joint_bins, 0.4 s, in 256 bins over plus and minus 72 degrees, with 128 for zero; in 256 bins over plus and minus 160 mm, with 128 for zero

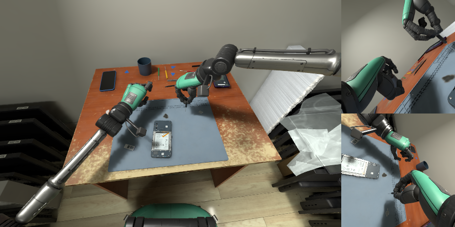R joints 102 42 -107 102 86 -42 -2, 517 -58 851, 3 -10 -99, 47 88 -7, 0, tips 13 38 125, 21 48 122, 4 54 123, -9 33 67, -19 34 62. L joints 13 29 -27 104 -3 -8 23, 582 94 824, 73 -26 -63, -52 38 -76, 10, tips 17 -29 107, 18 -65 108, 6 -43 74, -10 -40 66, -21 -40 60. Torso joints 217. Base. Head 0 44. Camera 148 0 1258, 60 0 -80, 0 -100 0

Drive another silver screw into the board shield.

130 122 126 131 88 101 222 1 128 128 128 128 128 128 128 128 128 128 128 128 128 128 128 128 128 128 128 128 128 128 27 128 128 128 128 128 128 128 128 128 128 128 128 128 128 128 128 128 128 128 128 128
